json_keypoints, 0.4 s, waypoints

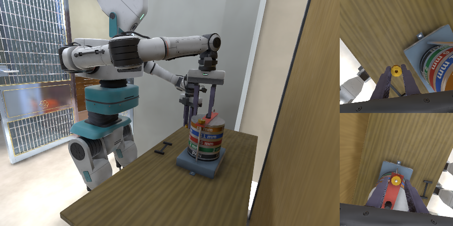R 542 -84 1030, 3 0 -100, -100 -4 -3, 44. L 434 127 884, 1 0 -100, 86 -51 1, 28. Base. Camera 657 -741 1224, -34 89 -30, 92 38 7
{"right": {"points": [537.9, -83.7, 1150.2, 573.7, -82.7, 1031.3, 509.6, -85.1, 1029.3]}, "left": {"points": [432.7, 126.7, 1003.7, 454.6, 114.4, 883.9, 413.6, 138.7, 883.4]}, "base": [0.0, 0.0, 0.000]}

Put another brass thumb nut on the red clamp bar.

{"right": {"points": [525.5, -101.4, 1154.3, 559.3, -78.4, 1037.0, 513.1, -122.9, 1032.6]}, "left": {"points": [475.6, 113.5, 1091.8, 485.8, 112.4, 971.8, 465.9, 114.8, 971.8]}, "base": [0.0, -0.1, 0.000]}
